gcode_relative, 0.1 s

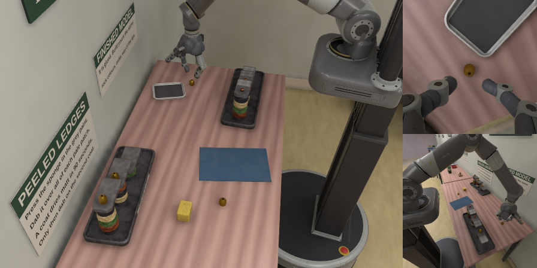R 651 -64 75, 0 0 -100, 90 -44 0, 38, tips 0 -32 176, 30 122 159, 0 29 178, -30 123 158. Base. Camera 183 1253 1027, 22 -69 -69, -95 -32 2

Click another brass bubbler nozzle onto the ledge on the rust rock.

G91 G1 X-0.1 Y0.0 Z-9.0 A0.0 B0.0 C0.0 S38.0
